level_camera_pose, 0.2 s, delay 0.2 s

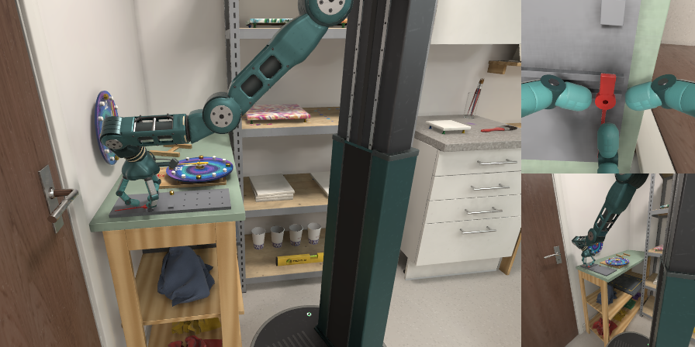R -333 444 858, 0 100 -1, -30 -1 -95, 31, tips 0 -24 137, 21 12 137, -21 12 137. Base. Camera 1330, 0 38 93, 100 0 0
R417611465500600499470499405031t500500500i500500500m500500500 B500500500

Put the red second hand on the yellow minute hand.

R416613465500600499467499405022t500504499i496497499m504497499
